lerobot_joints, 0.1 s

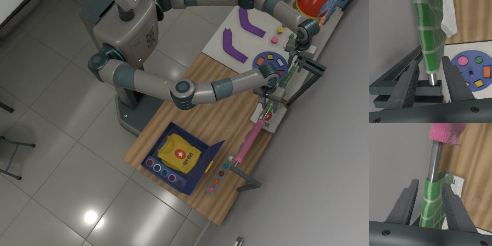R joints 105 -3 -95 47 -91 82 -39, 821 53 425, 37 0 -93, -93 0 -37, 42. L joints 102 29 -85 53 87 -93 -67, 824 315 426, 21 0 -98, -98 1 -21, 41. Torso joints 778. Base. Camera 709 -545 1586, -15 26 -95, 84 55 1
{"right_j1.pos": 105.5, "right_j2.pos": -2.8, "right_j3.pos": -95.0, "right_j4.pos": 47.4, "right_j5.pos": -91.4, "right_j6.pos": 82.1, "right_j7.pos": -39.2, "right_grip.pos": 33, "left_j1.pos": 101.8, "left_j2.pos": 29.0, "left_j3.pos": -84.8, "left_j4.pos": 52.8, "left_j5.pos": 86.6, "left_j6.pos": -93.3, "left_j7.pos": -66.7, "left_grip.pos": 32, "t1.pos": 777.9, "forward.pos": 0.0, "left.pos": 0.0, "turn_left.pos": 0.0}

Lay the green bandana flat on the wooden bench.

{"right_j1.pos": 105.5, "right_j2.pos": -2.9, "right_j3.pos": -95.0, "right_j4.pos": 47.1, "right_j5.pos": -91.4, "right_j6.pos": 82.2, "right_j7.pos": -39.4, "right_grip.pos": 30, "left_j1.pos": 101.8, "left_j2.pos": 28.9, "left_j3.pos": -84.8, "left_j4.pos": 52.6, "left_j5.pos": 86.7, "left_j6.pos": -93.3, "left_j7.pos": -66.8, "left_grip.pos": 29, "t1.pos": 777.9, "forward.pos": 0.0, "left.pos": 0.1, "turn_left.pos": 0.0}
